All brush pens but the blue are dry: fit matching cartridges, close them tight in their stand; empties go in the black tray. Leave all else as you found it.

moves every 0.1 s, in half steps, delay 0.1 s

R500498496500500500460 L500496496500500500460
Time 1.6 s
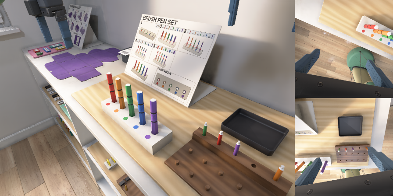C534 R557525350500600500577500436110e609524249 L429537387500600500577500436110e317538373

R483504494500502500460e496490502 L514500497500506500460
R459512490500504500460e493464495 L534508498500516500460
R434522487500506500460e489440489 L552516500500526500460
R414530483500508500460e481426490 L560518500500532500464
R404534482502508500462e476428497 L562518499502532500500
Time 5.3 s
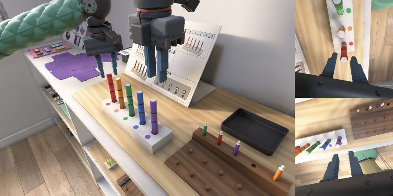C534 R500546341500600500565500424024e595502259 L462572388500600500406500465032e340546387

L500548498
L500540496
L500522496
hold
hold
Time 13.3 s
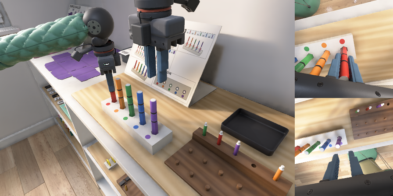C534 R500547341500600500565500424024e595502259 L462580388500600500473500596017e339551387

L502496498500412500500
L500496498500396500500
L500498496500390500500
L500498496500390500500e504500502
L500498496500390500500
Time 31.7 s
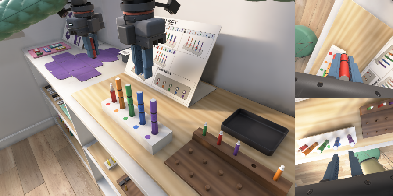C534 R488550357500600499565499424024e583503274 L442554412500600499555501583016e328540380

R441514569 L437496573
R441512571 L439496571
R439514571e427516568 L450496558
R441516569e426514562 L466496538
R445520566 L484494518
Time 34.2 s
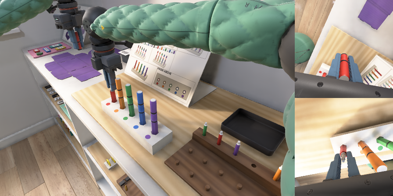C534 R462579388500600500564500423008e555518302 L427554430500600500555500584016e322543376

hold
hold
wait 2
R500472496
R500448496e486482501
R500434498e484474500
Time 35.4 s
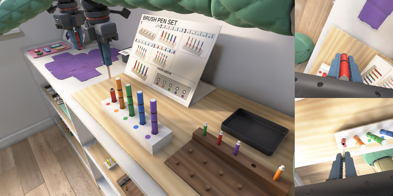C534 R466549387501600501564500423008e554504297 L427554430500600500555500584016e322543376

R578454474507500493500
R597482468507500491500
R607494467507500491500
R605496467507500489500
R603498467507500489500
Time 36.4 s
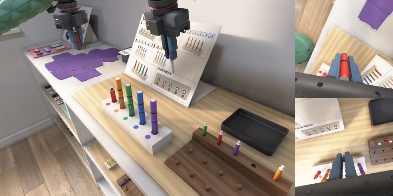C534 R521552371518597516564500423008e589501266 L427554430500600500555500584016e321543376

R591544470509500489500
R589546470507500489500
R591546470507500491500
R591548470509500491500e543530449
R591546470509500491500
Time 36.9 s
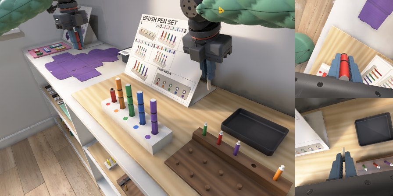C534 R546565364527593523564501423008e603508249 L427554430500600500555500584016e321543376

R590546472507500491500
R592548472507500491500
R586544473507500491500
R570534475507502491500
R548522483505502493500
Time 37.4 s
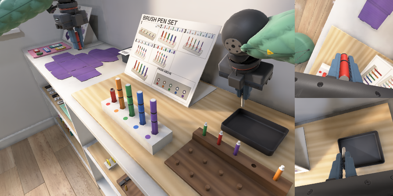C534 R568577358534589529564501423008e613516234 L427554430500600500555500584016e321543376

R521510492
hold
hold
hold
R502520496e499510510
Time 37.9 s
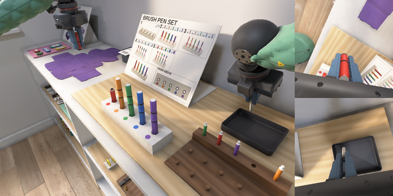C534 R570579357535589529564500423008e614517232 L427554430500600500555500584016e321543376

R502544496
R502548498
R502540498500498500517
R500522498
hold
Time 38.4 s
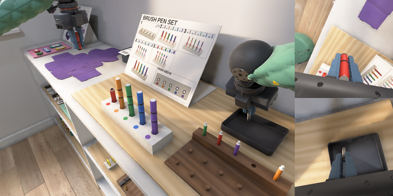C534 R570589357535589529564500424009e615522233 L427555430500600500555500584016e321543376

hold
hold
hold
hold
R493476491497500506500
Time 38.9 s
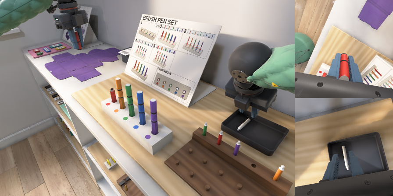C534 R570589357535589529564500424025e615522233 L427554430500600500555500584016e321543376

R482454482491500511500
R469440469486500518500
R451438457480500524500
R436460446478500524500e495488507
R425482438480500524500e497496506
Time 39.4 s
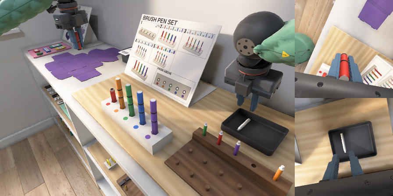C534 R559577348518597516564500424025e615517231 L427554430500600500555500584016e321543376

R421496434480500524500
R423500434480500522500
R438502446484500518500
R454500461489500513500
R476500478495500507500
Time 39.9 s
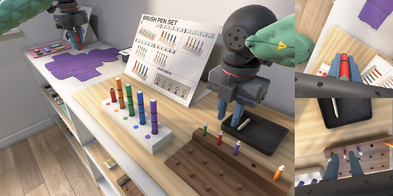C534 R541577333501600501564501424025e615519230 L427554430500600500555500584016e321543376

hold
hold
hold
R500520498e499508510
R498542496
R498548496
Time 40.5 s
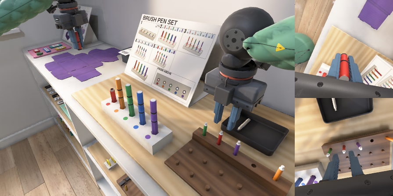C534 R540580333500600501564500423025e615520231 L427554430500600500555500584016e321543376

R500544498
R502524498
hold
R500498496
R498498496500500500476
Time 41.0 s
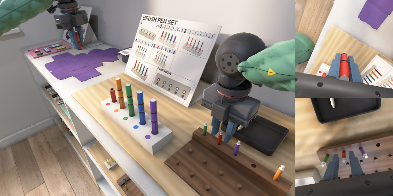C534 R540588333500600501564500423025e616524232 L427554430500600500555500584016e321543376

hold
hold
hold
hold
hold
R502474498
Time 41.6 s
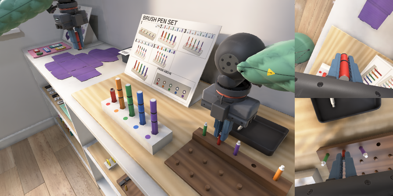C534 R540587333500600500564500423008e616524232 L427554430500600500555500584016e321543376

R502450498
R500434498e492472503
R498424498e488466505
R488408505e483460514
R479400512e477458527
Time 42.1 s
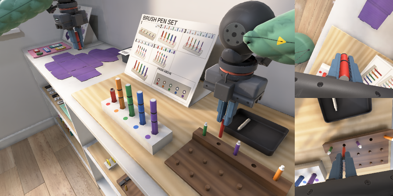C534 R538567334500600501564500424008e614515231 L427554430500600500555500584016e321543376

R466402522e470456541
R455410531e463456552
R442422540e455458565
R432438545e451466574
R423460550e447476584
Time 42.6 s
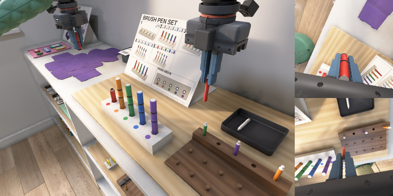C534 R523546345500600500564500423008e603501244 L427554430500600500555500584016e321543376

R417482555e443488590
R416494557e439494591
R414496559e435494589
R416496557e433498586
R416496557e430500584
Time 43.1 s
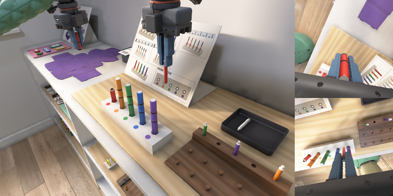C534 R500545362500600500564500423008e587497266 L427555430500600500555500584016e321543376

R416496557e426502582
R415496555e424504578
R414498557e418508579
R418498557e415506573
R418498557e413510570
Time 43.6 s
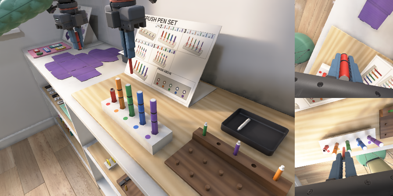C534 R476546379500600500564500423008e566496285 L427555430500600500555500584016e321543376

R417502555e413514568
R432524545e430526558
R453548531e451536547
R475562515e474542535
R492562503e490540523
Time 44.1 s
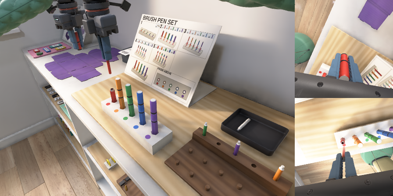C534 R462555389500600500564500423008e551500297 L427555430500600500555500583016e322543376

R502550496
R502536496
R500516496
hold
R500496498
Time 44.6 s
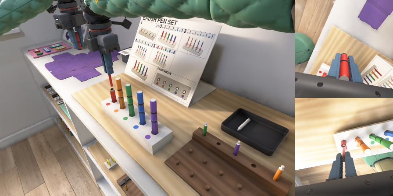C534 R462564389500600500564500423008e552504299 L427554430500600500555500584016e322543376

hold
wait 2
R500504496
R498510496
R500512496
R500512496
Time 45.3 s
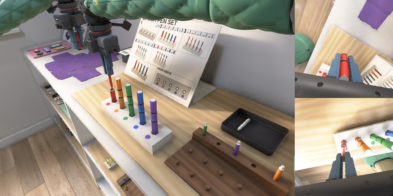C534 R462566389500600500564500423008e552506299 L427554430500600500555500584016e322543376

R500518496
R500526496
R502536496
R502542498
R500538498
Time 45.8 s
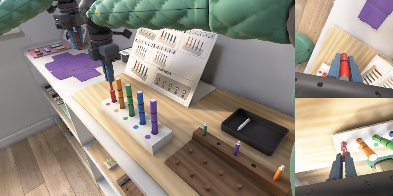C534 R462574388500600500564500423008e553510300 L427554430500600500555500584016e322543376

R500524498
R500510496
hold
hold
hold
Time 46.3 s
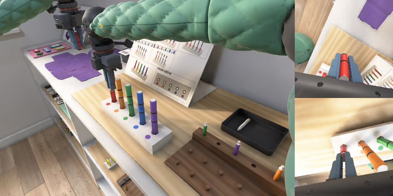C534 R462579388500600501564500423008e554512301 L427554430500600500555500584016e322543376

R500498498500500500517
hold
hold
hold
R502482496
R502458496
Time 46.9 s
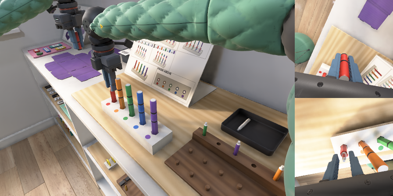C534 R462578388500600500564500423025e554512301 L427555430500600500555500584016e322543376

R500432498e486478499
R500410498e480466498
R510406485e495464488
R530422461e522472476
R548452441e546484463 L511496487
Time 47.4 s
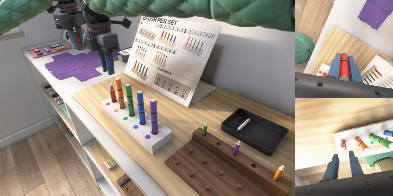C534 R465558385500600501564500423025e556501295 L427554430500600500555500584016e322542376

R563478427e564494455 L525498469
R568494418e571502450 L541498449
R566500419e569506448 L553498434
R566500417e567508447 L560502425
R564500419e567510445 L562502423
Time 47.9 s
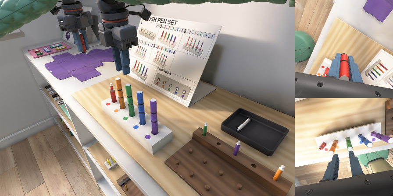C534 R482555364500600501564501423025e576498278 L439555416499600500555500584016e326542379

R566500419e566510439 L564500421
R566502419e562512437 L564500423
R566502417e561514433 L562504423
R564500419e559514431 L560508423
R557500430e550512436 L553514434
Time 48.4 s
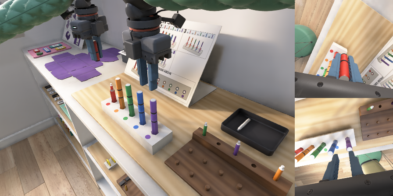C534 R501556342500600501564501423025e595499257 L456557395500600500555500584016e337539385

R544500445 L539518452
R525498467498500500500 L521516472
R509496487 L507508489
hold
R500498496
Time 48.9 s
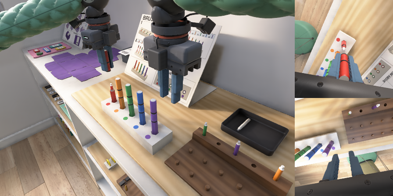C534 R507556335500600500564500423025e600500249 L462561388500600500555500584016e341540387

hold
hold
L502518496
R500498498 L502544496e498512500
L500552496
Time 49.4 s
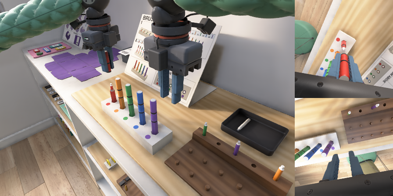C534 R507556334500600500564500423025e600500249 L462564388500600500555500584016e340541387

L500550496
L500546496
L502536496
L502516496
L500502498
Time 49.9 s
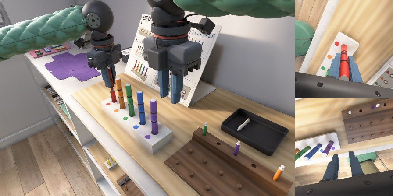C534 R507556335500600500564500423025e600500249 L462577388500600500555500584016e338544386

L500496498
hold
hold
L500498498
L500502498
L500506498
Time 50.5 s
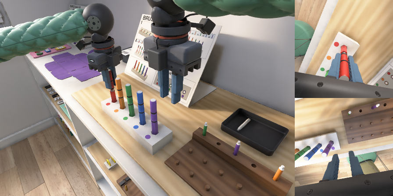C534 R507556335500600500564500423025e600500249 L462578388500600500555500584016e338545386

L500508496
hold
hold
hold
L500498498500546500500
L500498498500592500500e502502502
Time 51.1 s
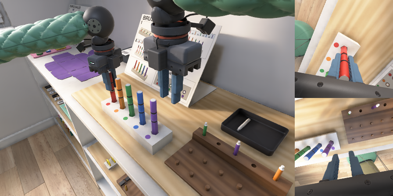C534 R507556334500600500564500423025e600500249 L462579388500600500566500575016e338545386

L500498498500608500500
L502498498500610500500
L502498498500610500500
L500498498500608500500e506506503
L500498496500610500500
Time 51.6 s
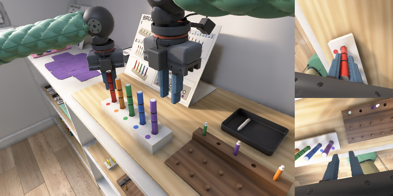C534 R507556335500600500564500423025e600500249 L462579388500600500600500491016e338546386

L500498496502608500500
L502498496500610500500e506504503
L502498498500610500500
L502498498500608500500
L500498498500608500500
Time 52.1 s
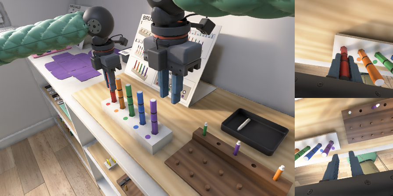C534 R507556334500600500564500423025e600501249 L462579388500600500543500410016e338547386

L500498498500612500500e502502502
L502498496500608500500
L502498496500608500500
L502498496500610500500
L502498498500608500500e506504503
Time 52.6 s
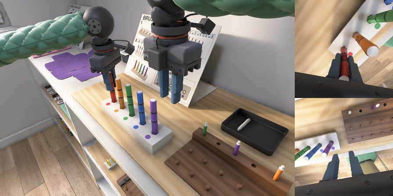C534 R507556334500600500564500423025e600500249 L462579388500600500443500418016e339549387

L500498496500610500500
L500498496500610498500
L500498496500610500500
L502498498500610500500e508506503
L502498498500608500500
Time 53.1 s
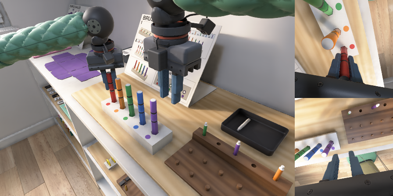C534 R507556334500600500564500423025e600500249 L462579388500600500400500509016e339549387

L500498496500610500500
L500498496500610500500e504506502
L500498498500608500500
L502498498500600500515
L502498496500562500509e508504503
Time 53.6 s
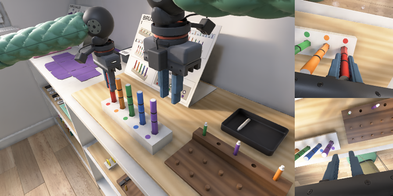C534 R507556334500600500564500423025e600501249 L462579388500600500457500590016e339551387

L500498496500524500500
hold
hold
hold
L502496498500492500500
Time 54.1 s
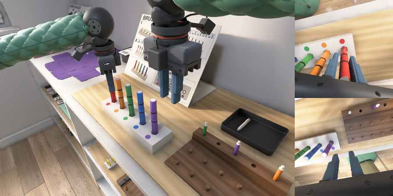C534 R507556334500600500564500423025e600500249 L462580388500600500475500597025e339550387

L502496498500452500500
L500496498500412500500e504498502
L500496498500396500500
L500496496502392500500
L500498496502390500500e504498502
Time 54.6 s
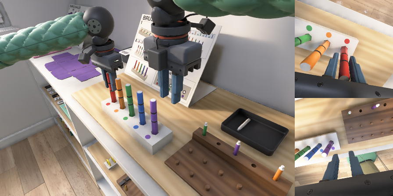C534 R507556334500600500564500423025e600500249 L462580388500600500410500543025e339550387

L500498498500392500500
L500496498500390500500
L502496498500390500500e506500503
L502496496500390500500
L500496496500394500500e504494502
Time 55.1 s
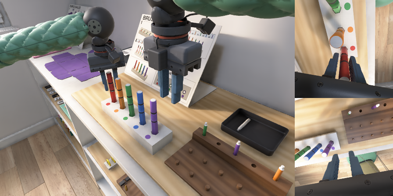C534 R507556335500600500564500423025e600500249 L462580388500600500413500451025e339549387

L500498498500392500500
L500496498500392500500
L500496498500390500500
L502496498502390500500e506498503
L502498496502390500500
